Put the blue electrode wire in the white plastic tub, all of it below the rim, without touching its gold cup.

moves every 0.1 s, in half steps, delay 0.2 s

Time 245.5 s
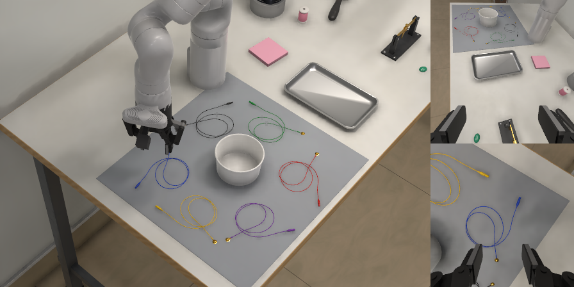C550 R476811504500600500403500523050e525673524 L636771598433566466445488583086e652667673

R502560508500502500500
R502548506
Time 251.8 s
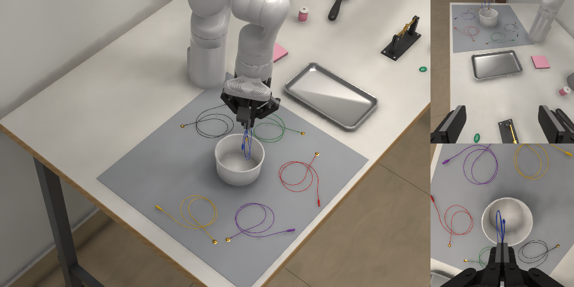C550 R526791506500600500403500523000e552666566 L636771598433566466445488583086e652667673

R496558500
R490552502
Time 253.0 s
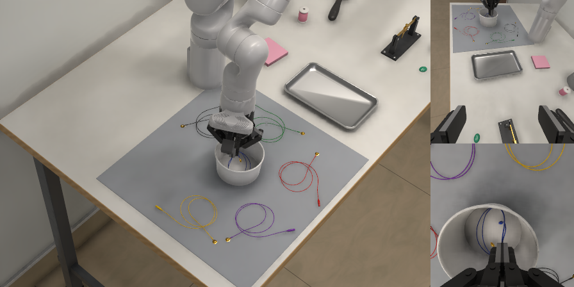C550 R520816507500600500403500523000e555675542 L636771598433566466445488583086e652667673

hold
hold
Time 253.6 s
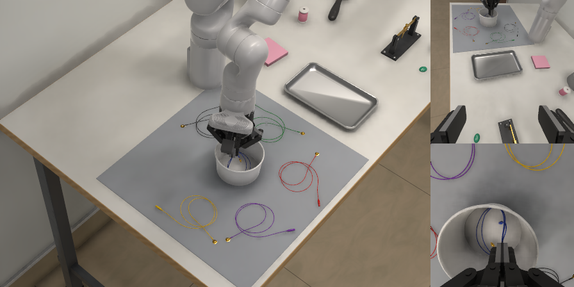C550 R520816507500600500403500524001e555675542 L636771598433566466445487583086e652667673

hold
R500496500
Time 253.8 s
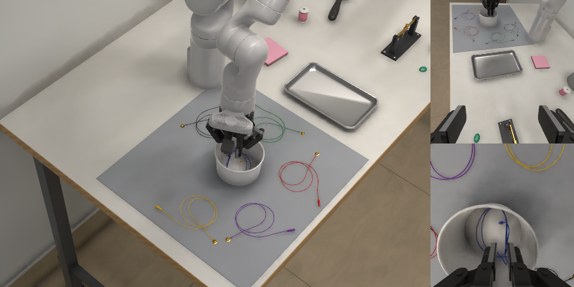C550 R520816507500600500403500524018e555675542 L636771598433566466445487583086e652667673

R500486500
R502474500
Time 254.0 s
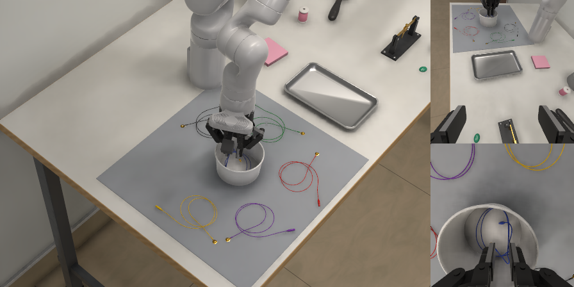C550 R520816508500600500403500524018e555674543 L636771598433566466445487583086e652667673

R504454504e499480548
R508434510500500500540e494472572
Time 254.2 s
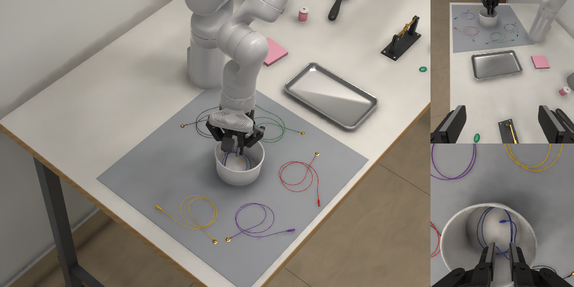C550 R520813507500600500403500524018e554673545 L636771598433566466445487583086e652667673

R512422520500500500540e482464590
R519420528502500500540
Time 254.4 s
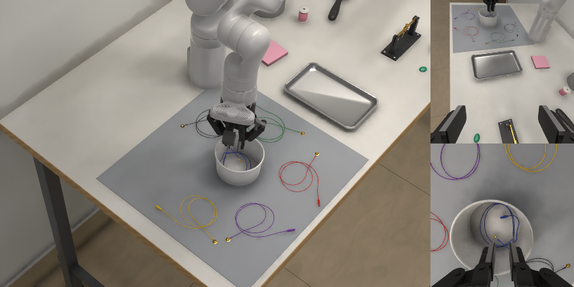C550 R521808508500600499403500524018e554671549 L636771598433566466445487583086e652667673

R521428532502500502540
R521442530502500502540
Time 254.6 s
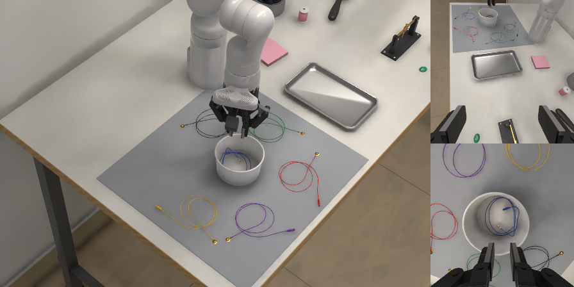C550 R522799511501600499403501524028e552667559 L636771598433566466445487583086e652667673

R516462522502500502527
R510480514
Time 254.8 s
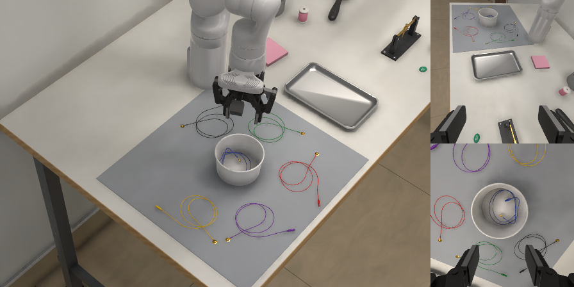C550 R525790515501600499403501524077e546662574 L636771598433566466445487583086e652667673

R504492506
hold
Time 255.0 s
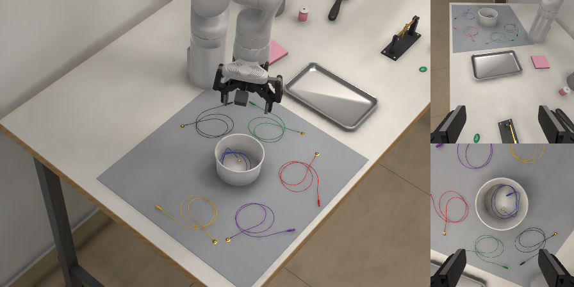C550 R526788516500600499403500524085e546662577 L636771598433566466445487583086e652667673

R500498500
hold
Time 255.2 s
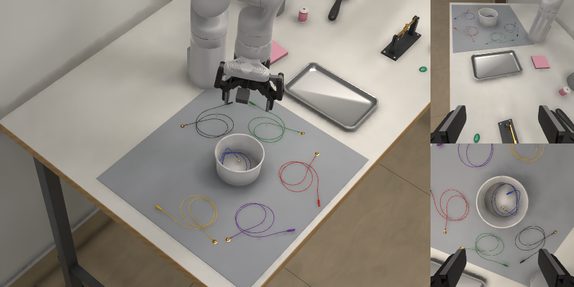C550 R526787516500600500403500524085e546662578 L636771598433566466445487583086e652667673

hold
hold
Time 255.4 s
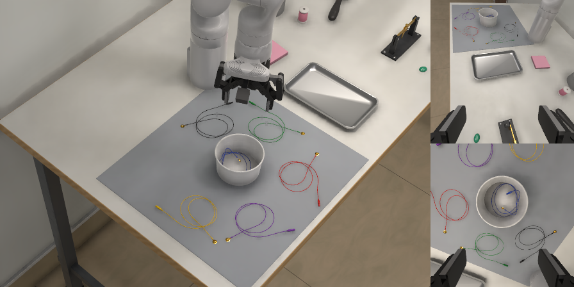C550 R526787517500600500403500524085e546662578 L636771598433566466445487583086e652667673

hold
hold
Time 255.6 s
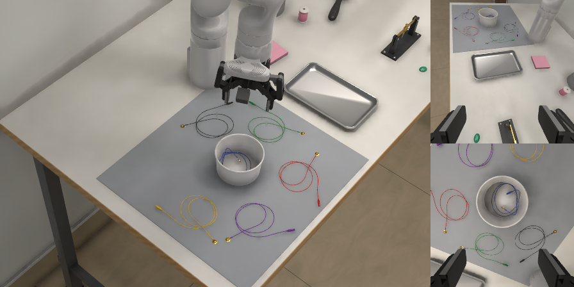C550 R526787517500600500403500524085e546662578 L636771598433566466445487583086e652667673

hold
hold
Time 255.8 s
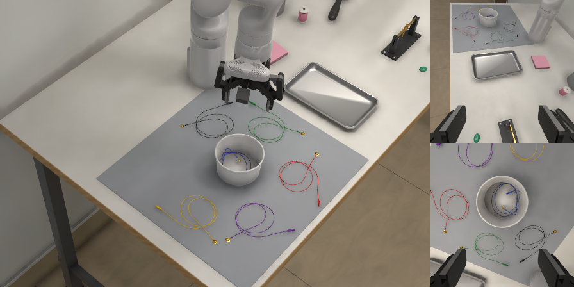C550 R526787516500600500403500524085e546662578 L636771598433566466445488583086e652667673

hold
hold
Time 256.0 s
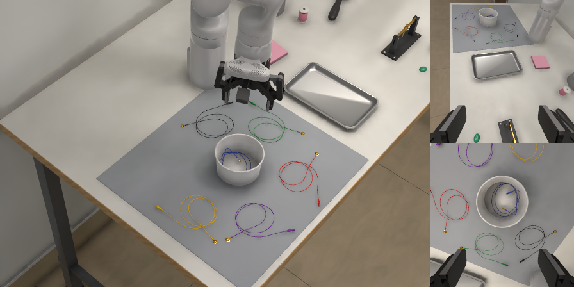C550 R526787516500600500403500524085e546662578 L636771598433566466445488583086e652667673

hold
hold
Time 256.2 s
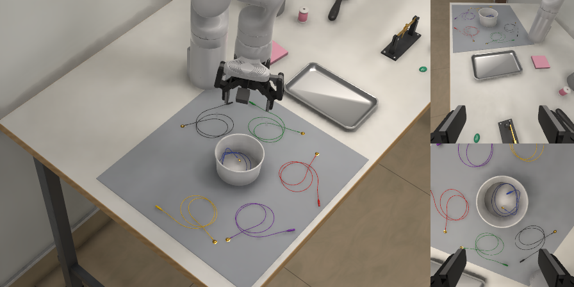C550 R526787516500600500403500524085e546662578 L636771598433566466445488583086e652667673

done
